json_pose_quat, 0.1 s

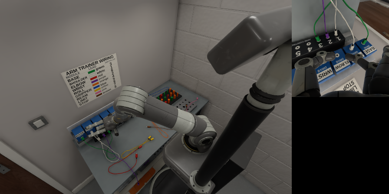R 632 288 205, 55 40 -74, 2 87 49, 26, tips 0 -26 158, 30 124 157, 0 24 160, -30 125 157. Base. Camera -52 457 1084, 55 -50 -67, -68 -73 -2
{"arm": {"position": [0.632, 0.288, 0.205], "rotation": [0.273, 0.081, 0.929, 0.237], "gripper": 0.026, "thumb": [0.000, -0.026, 0.158], "index": [0.030, 0.124, 0.157], "middle": [0.000, 0.024, 0.160], "ring": [-0.030, 0.125, 0.157]}, "base": [0.000, 0.000, 0.000]}

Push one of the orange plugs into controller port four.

{"arm": {"position": [0.626, 0.238, 0.189], "rotation": [0.276, 0.095, 0.932, 0.214], "ring": [-0.030, 0.126, 0.156]}}
